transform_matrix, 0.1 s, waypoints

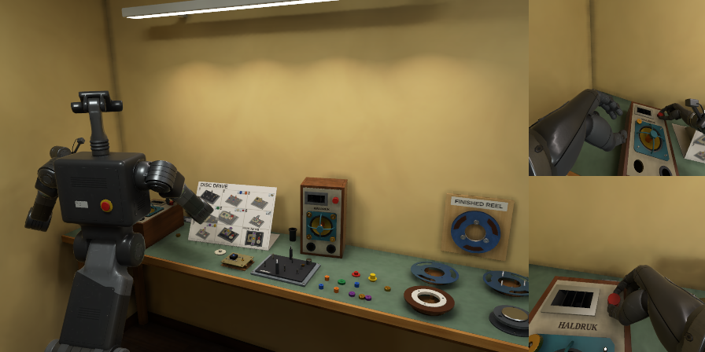R 574 27 150, 22 45 -87, 91 -42 1, 11, tips 15 29 124, 15 64 125, 7 45 63, -10 43 56, -22 42 51. L 397 280 341, 24 -67 -71, -94 -34 0, 28, tips 15 -25 124, 24 -69 125, 7 -69 125, -10 -40 66, -21 -39 60. Base. Camera -1314 -907 836, 94 21 -26, 21 -98 -2
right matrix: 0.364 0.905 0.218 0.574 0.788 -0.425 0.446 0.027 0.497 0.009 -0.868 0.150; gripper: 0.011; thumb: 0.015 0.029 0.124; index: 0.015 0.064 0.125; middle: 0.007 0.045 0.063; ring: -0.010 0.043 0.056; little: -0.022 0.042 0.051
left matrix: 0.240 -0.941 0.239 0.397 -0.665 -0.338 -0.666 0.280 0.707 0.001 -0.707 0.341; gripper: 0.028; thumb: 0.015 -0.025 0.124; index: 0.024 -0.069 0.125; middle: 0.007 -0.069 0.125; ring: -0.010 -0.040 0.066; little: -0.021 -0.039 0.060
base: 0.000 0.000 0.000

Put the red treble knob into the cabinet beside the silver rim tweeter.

right matrix: 0.366 0.903 0.226 0.575 0.783 -0.430 0.450 0.026 0.503 0.012 -0.864 0.151; gripper: 0.000; thumb: 0.016 0.029 0.124; index: 0.015 0.063 0.125; ring: -0.010 0.044 0.055; little: -0.021 0.042 0.051
left matrix: 0.239 -0.941 0.240 0.396 -0.666 -0.339 -0.665 0.281 0.707 -0.001 -0.708 0.340; ring: -0.010 -0.041 0.066
